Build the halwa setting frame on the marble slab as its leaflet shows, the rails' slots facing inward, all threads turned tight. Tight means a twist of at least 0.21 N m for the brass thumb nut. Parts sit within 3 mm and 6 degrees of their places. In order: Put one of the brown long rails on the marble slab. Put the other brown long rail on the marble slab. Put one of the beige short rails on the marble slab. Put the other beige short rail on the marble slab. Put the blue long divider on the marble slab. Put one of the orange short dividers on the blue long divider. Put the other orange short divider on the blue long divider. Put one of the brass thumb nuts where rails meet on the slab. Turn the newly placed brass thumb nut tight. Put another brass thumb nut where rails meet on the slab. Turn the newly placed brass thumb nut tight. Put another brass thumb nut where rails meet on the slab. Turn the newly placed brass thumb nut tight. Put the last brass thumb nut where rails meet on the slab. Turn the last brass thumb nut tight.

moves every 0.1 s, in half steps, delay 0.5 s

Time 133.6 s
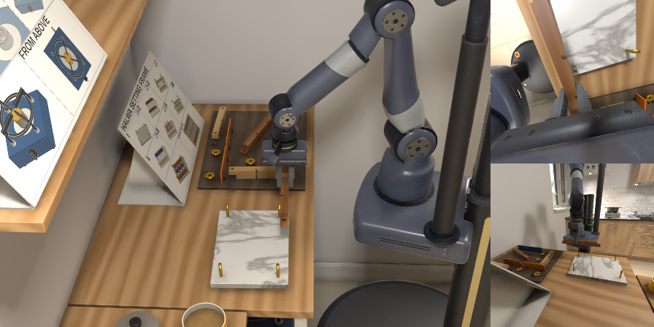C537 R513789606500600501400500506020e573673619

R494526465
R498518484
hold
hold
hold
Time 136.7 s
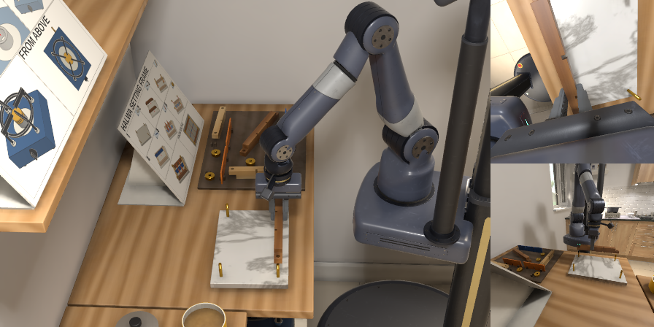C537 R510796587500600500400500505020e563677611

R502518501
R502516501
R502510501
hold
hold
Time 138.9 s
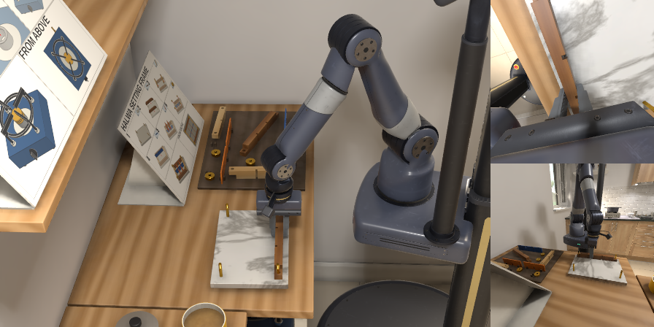C537 R510810587500600501400500505029e554682606

R500456514500504500500
R498448532499518502500
R495452552499538502500
R493466572498562499500
R493480587498582499500
R492492595500590500500
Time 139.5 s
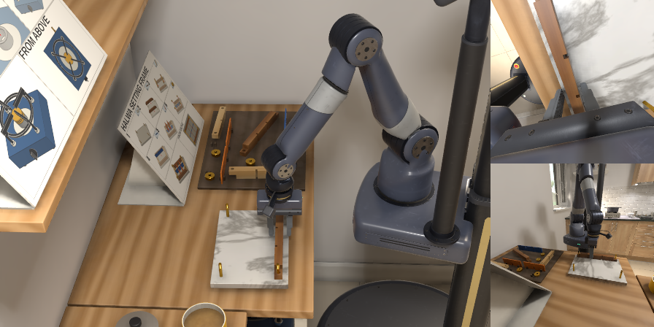C537 R510806588500600501400500505035e558680609

R492498603503592499500
R490500606501590498500
R489498608500590500500
R489500608502590501500
R490500606502590501500
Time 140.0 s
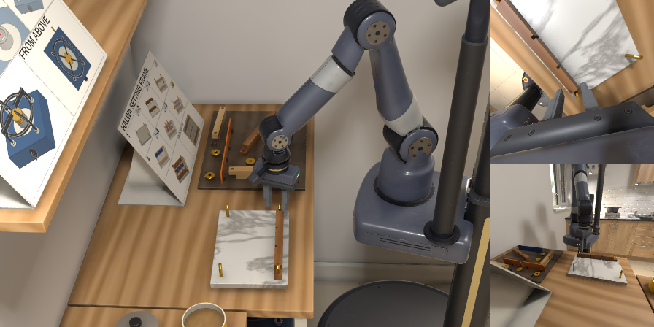C537 R508797605500600499416500555035e564676619

R490500606502590501500
R489500608502592501500
R489500608503592499500
R490500606501590498500
R489500608502590501500
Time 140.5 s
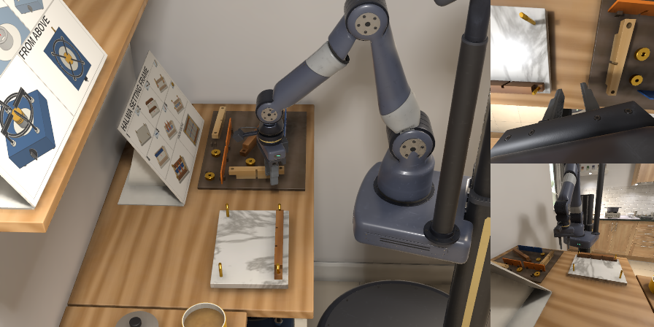C537 R505797634500600499488501599035e562677630

R490502606502590501500
R490502606502590501500
R490500606502592501500
R490500603502592501500
R492502595500590500500
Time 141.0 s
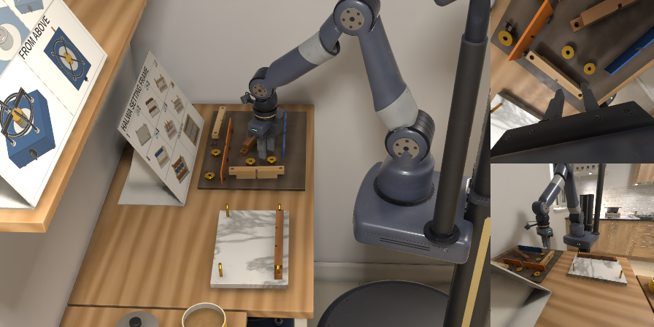C537 R502797664500600499569500573035e557680642

R494506582500582500500
R494512568502570501500
R495520547503542499500
R498524532
R499516516
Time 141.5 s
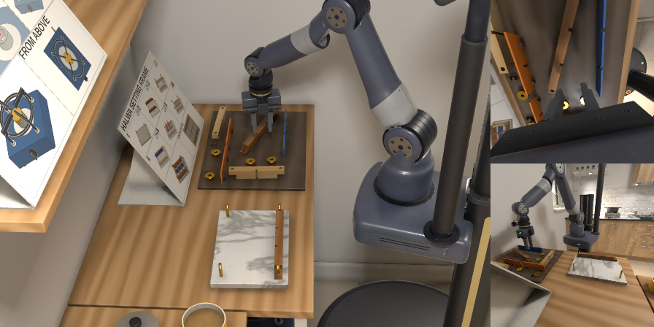C537 R499797692500600500600500495035e553687656

hold
hold
hold
hold
hold
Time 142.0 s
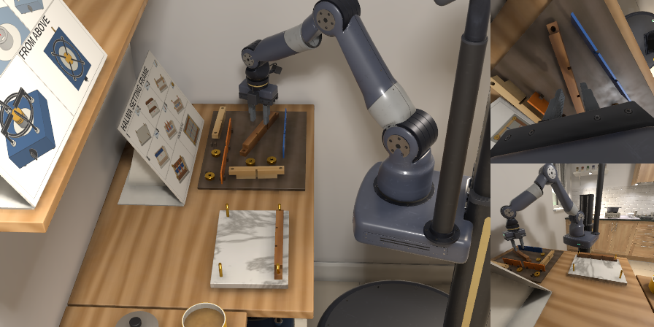C537 R498802707501600500589499455035e549693663

hold
R502498497
hold
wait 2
R502514497499500502500
R503528495
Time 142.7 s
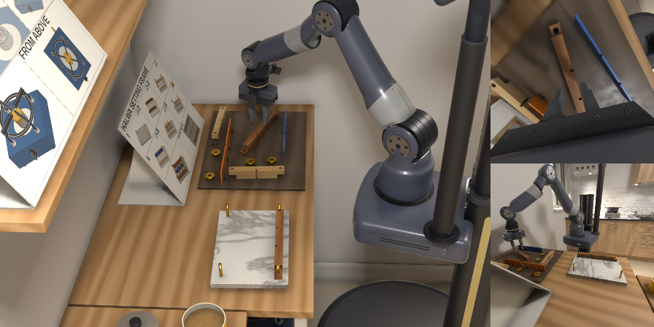C537 R498802706501600500589500455035e549693663

R502534497
R501532498
R501528498
R503518499
R503508499
hold
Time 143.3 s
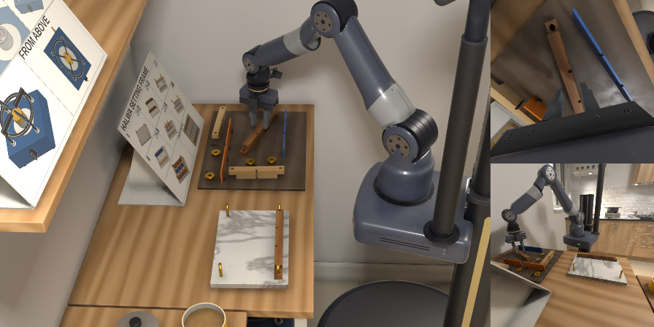C537 R498807706500600500589500455035e548695664

hold
R501500498500500500466
hold
hold
hold
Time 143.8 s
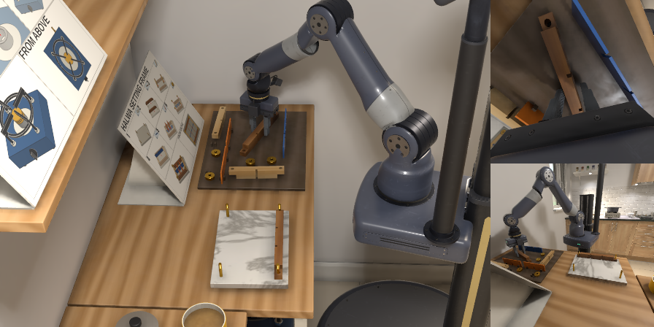C537 R498811706500600500589500455035e546697666

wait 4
R503474499
R501450498
R498430489
R494422472
R490430446500496500500
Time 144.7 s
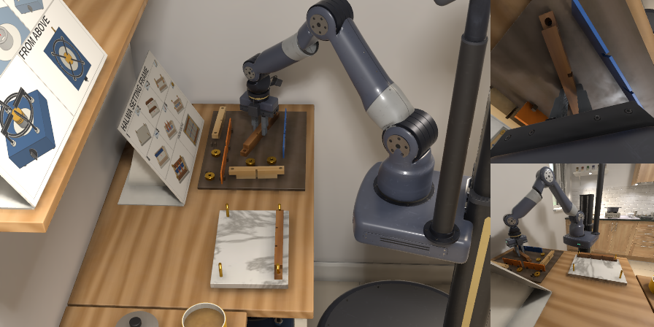C537 R498812706500600500589500455019e546697666

R488448420500492500500
R482468400500490500500
R480486389500488500500
R481496387498488499500
R481498387497488501500
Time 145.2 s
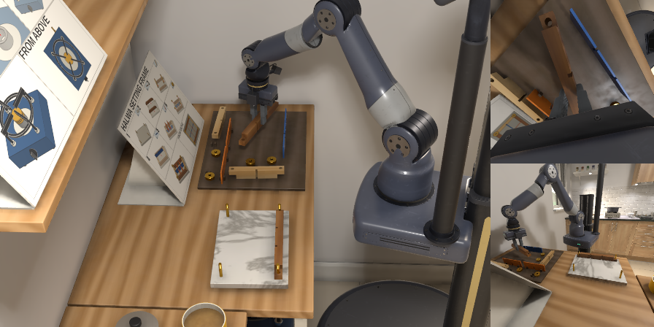C537 R497796701500600500590500456019e552688658

R480498389499490502500
R479500386500490500500
R479500386500488500500
R480498389497488501500
R481498387497490501500
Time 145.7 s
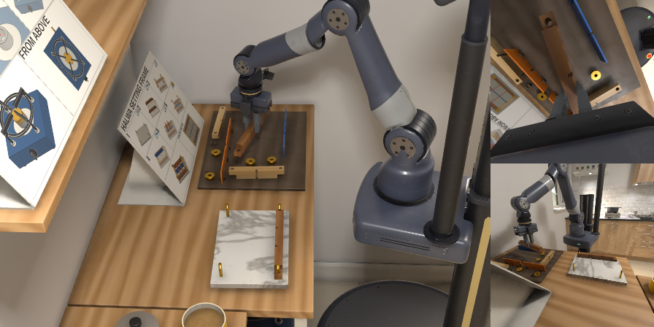C537 R492791673500600500594500465019e553682643

R481498387497490501500
R479500386500490500500
R480498389500490500500
R478498388497488501500
R480500389497488501500
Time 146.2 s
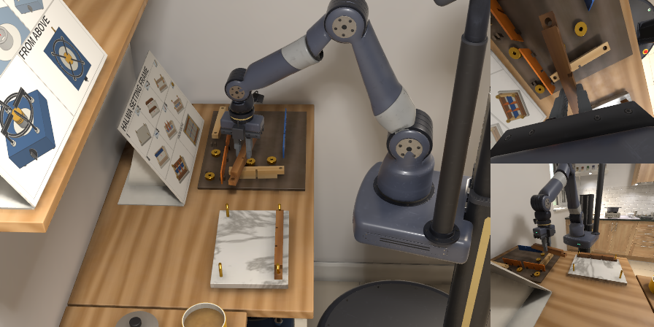C537 R486791642500600500597500475019e552681630

R480500389500488500500
R480500391500490500500
R483504405497490501500
R487510422497490501500
R490520446
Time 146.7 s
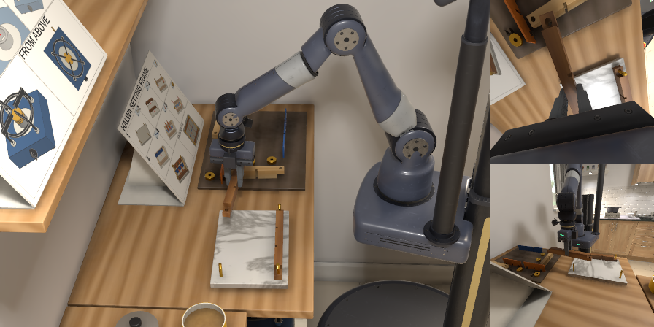C537 R480791611500600500599500485019e547684618

R496524466
R500516486
hold
hold
hold
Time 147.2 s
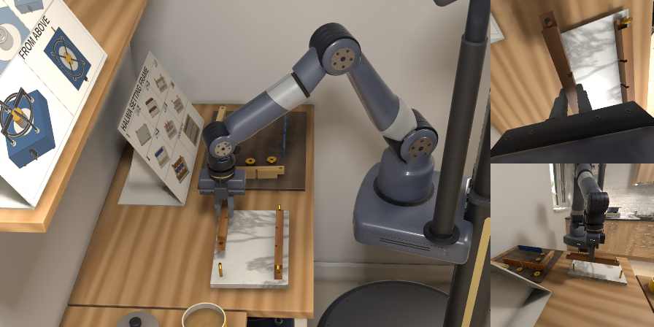C537 R475793585501600500600499495019e542690606

hold
hold
R501496503
hold
R502498504
hold
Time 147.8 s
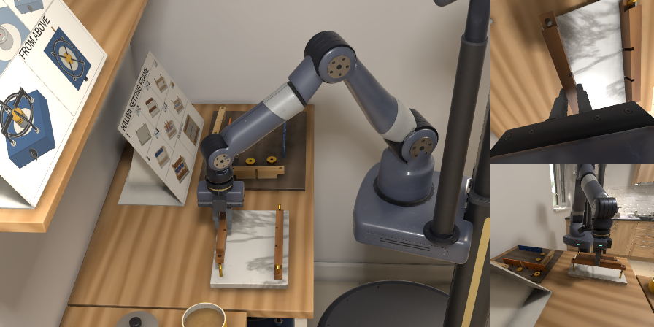C537 R475796581501600500600499495019e541691605

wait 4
R499502497
R499508494500498500500
R501512496
R502514501
R503516502
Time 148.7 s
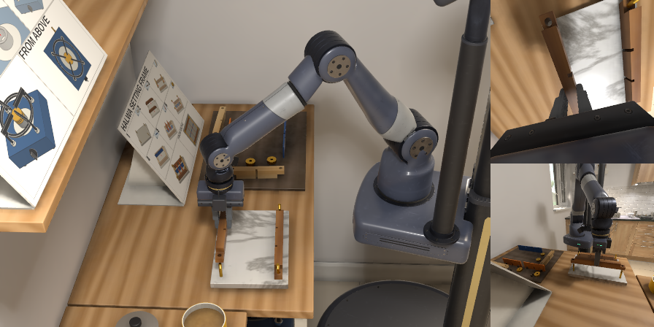C537 R474796582501600500600499495019e541691605

R502516501
R502516501
R502516501
R502510501
hold
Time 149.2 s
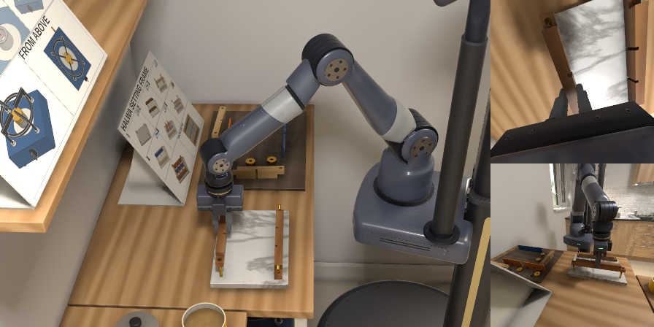C537 R474799581501600500600499495019e539693604

hold
R502510501
R502520501
R502522501
R500518500
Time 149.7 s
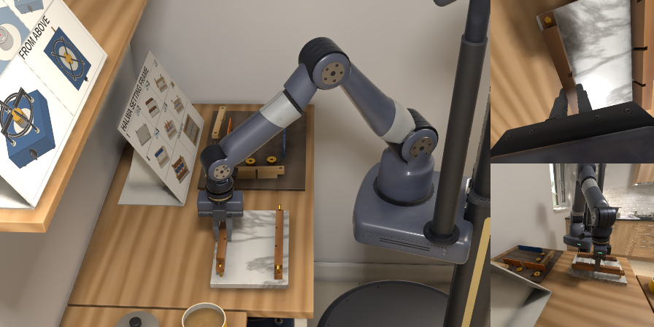C537 R474803581501600500600499495019e537694604

R499514502
R500508500
hold
R502500501
hold
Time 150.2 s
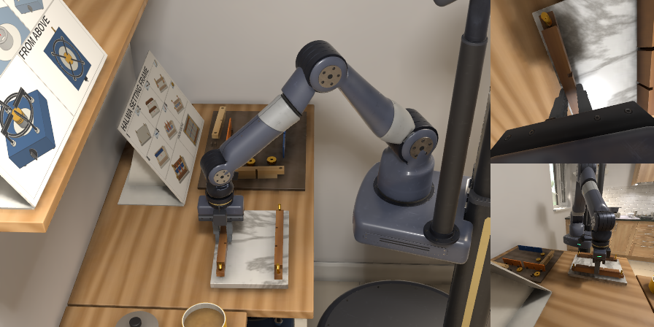C537 R474808581501600500600499495019e535696603

hold
R502500501500500500515
hold
hold
hold
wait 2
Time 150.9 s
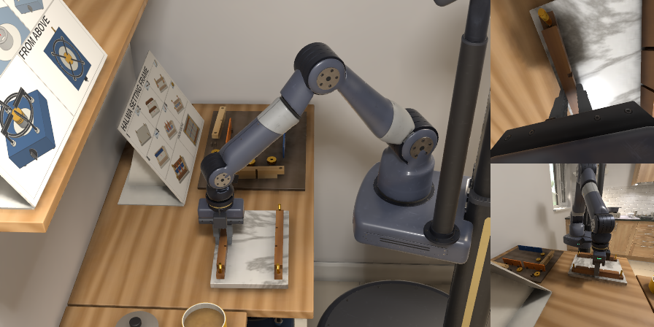C537 R474809581501600500600499495021e535697603

R501474506
R505452515499504502500
R511444541499520502500
R517448569500540500500
R524464595500558500500
R529482610500570500500
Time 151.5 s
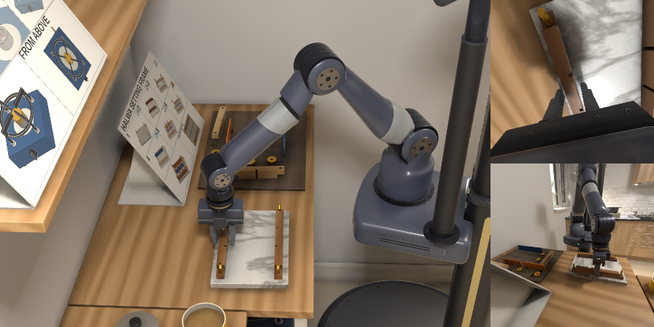C537 R474807581501600500600499495034e535696603

R530494618500574500500
R530498618500572500500
R530498618501572498500
R530498618503572499500
R530500618502572501500
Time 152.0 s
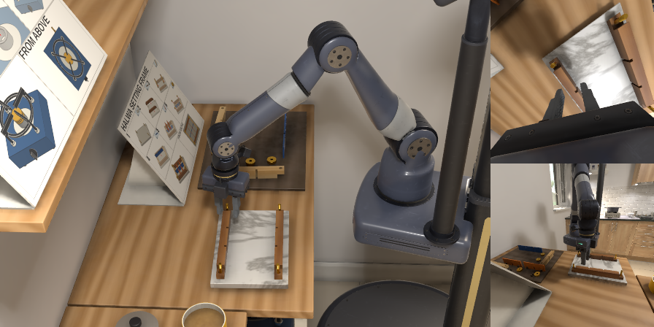C537 R479797601500600499589500455034e544687615

R530500615500572500500
R525506600501570498500
R522512584503562499500
R517520559502536501500
R512524537
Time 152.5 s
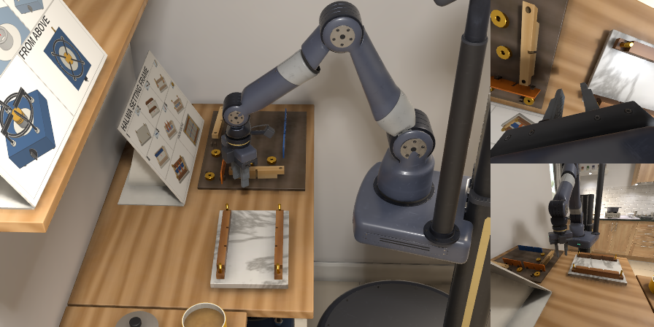C537 R486797633500600500540500408034e550683628

R505518518
hold
hold
hold
R502498501
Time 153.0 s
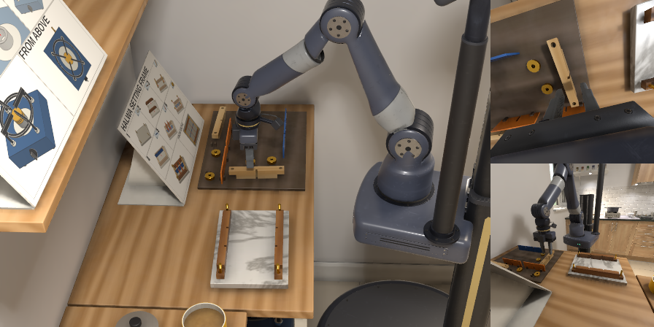C537 R491801653500600500497500400034e550684637

hold
hold
hold
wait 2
R501500498
hold
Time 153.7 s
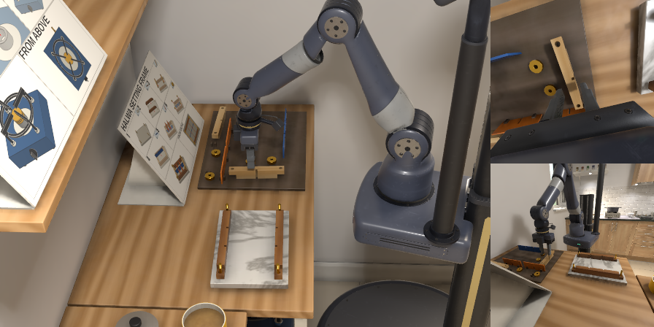C537 R491802654500600500497500400034e549684638

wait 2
R501514503
R501530503501500498500
R501536503
R500534500500500500500
R502528501
R503520499
R503508499
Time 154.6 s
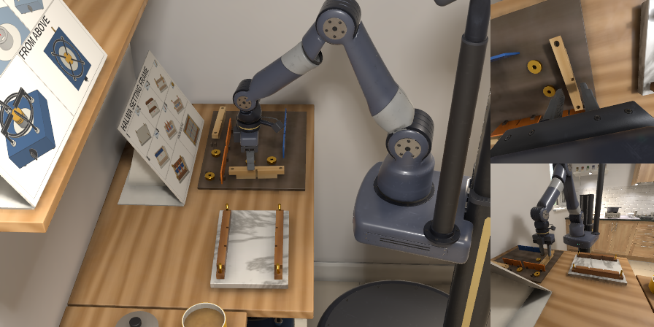C537 R491805654500600500497500400034e547685638

R503502499
hold
R502500501500500500466
hold
R502498501
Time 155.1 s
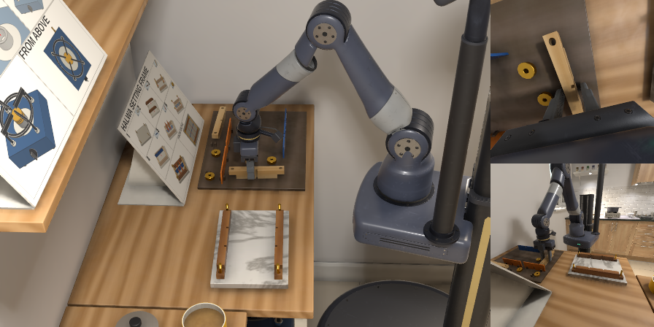C537 R491812654501600500497500400034e543688639

hold
hold
hold
hold
hold
R501476498
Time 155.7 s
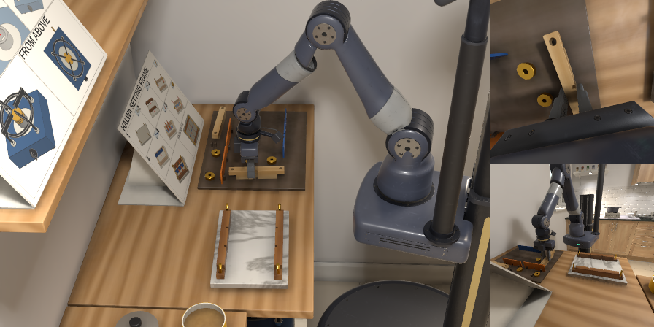C537 R491812654501600500497500400019e542689639

R502452494
R502434479500496500500
R503430463500486500500
R503444447500456500500
R503462433500424500500
R503480416498410499500
R502492406498408499500
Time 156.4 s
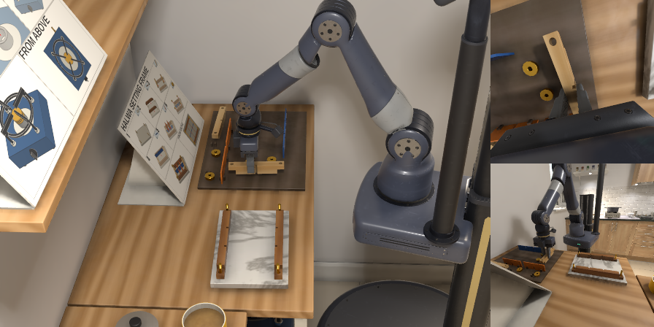C537 R491803652500600500499500400019e548684637

R504496400500408500500
R503498397500408500500
R505500398498410499500
R505500398498408499500
R503500397497408501500
